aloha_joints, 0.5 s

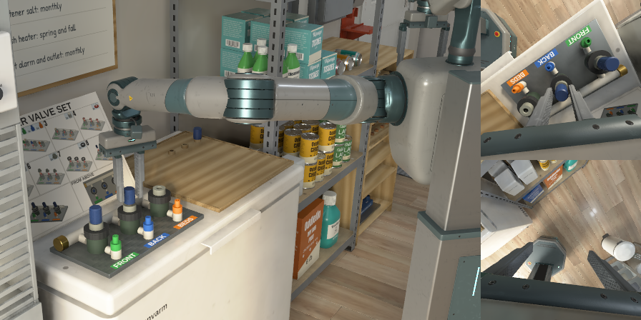R joints 112 35 -82 110 -66 103 -101, 504 -140 1162, 0 0 -100, 0 -100 0, 128. L joints 69 129 -84 91 103 -79 160, 88 826 965, 0 0 -100, -32 95 0, 38. Torso joints 677. Base. Camera -1382 915 1691, 89 -22 -40, -23 -97 4
[1.203, 2.246, -1.472, 1.587, 1.801, -1.379, 2.801, 0.30, 1.950, 0.605, -1.423, 1.919, -1.143, 1.793, -1.754, 1.00, 0.677, 0.000, 0.000, 0.000]

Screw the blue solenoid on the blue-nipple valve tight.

[1.196, 2.249, -1.471, 1.597, 1.796, -1.369, 2.854, 0.18, 1.950, 0.605, -1.423, 1.919, -1.143, 1.793, -1.755, 1.00, 0.677, 0.000, 0.000, 0.000]
